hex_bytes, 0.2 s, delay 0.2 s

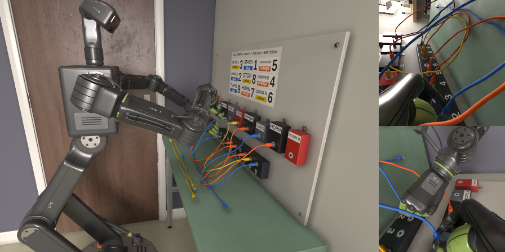R 173 269 1062, 68 71 17, -24 0 97, 2, tips 14 33 125, 16 57 126, 7 44 65, -10 43 57, -22 41 52. L 164 391 1118, 69 71 17, -24 0 97, 2, tips 14 -34 125, 16 -58 126, 7 -44 63, -10 -43 57, -22 -42 52. Base. Camera 497, 1 29 96, 100 -2 0

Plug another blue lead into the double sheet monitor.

7FE7F380B800800800FFF80080080080080080080080080080080080080080080080D7F07FB800800800FFF800800800800800800800800800800800800800800800800800800
